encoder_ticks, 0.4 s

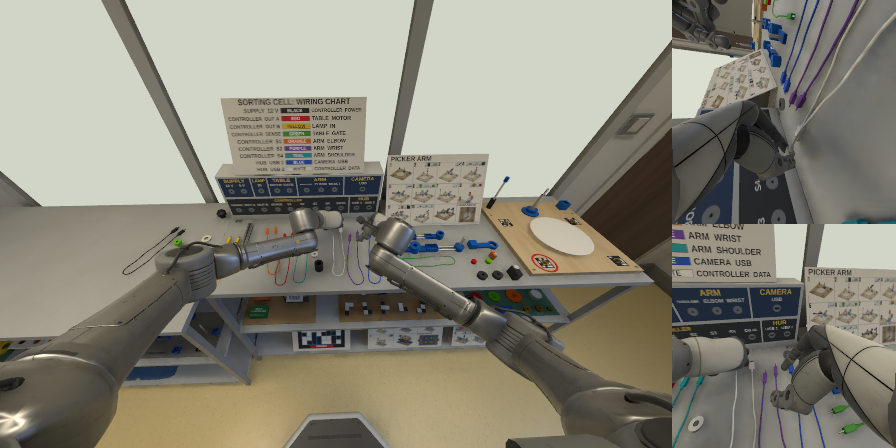R joints 28 30 -44 109 2 -73 98, 673 -111 937, 30 45 -84, 88 -48 5, 21, tips 14 24 134, 16 77 136, 7 47 80, -11 44 72. L joints 56 22 -77 64 26 -18 -12, 812 -5 850, 70 8 -71, -11 99 0, 2, tips 17 -39 134, 17 -64 136, 7 -49 68, -11 -46 60. Torso joints 797. Base. Camera 139 -4 1500, 72 -2 -70, -3 -100 0
2370,2388,1544,3291,2076,1218,3163,21,14,24,134,16,77,136,7,47,80,-11,44,72,2691,2301,1175,2771,2339,1841,1907,2,17,-39,134,17,-64,136,7,-49,68,-11,-46,60,797,0,0,2048

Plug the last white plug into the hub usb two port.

2370,2388,1544,3291,2075,1218,3163,21,14,24,134,16,77,136,7,47,80,-11,44,71,2760,2372,1167,2908,2394,1754,1932,0,18,-60,127,21,-42,127,7,-49,67,-11,-46,59,797,0,0,2048
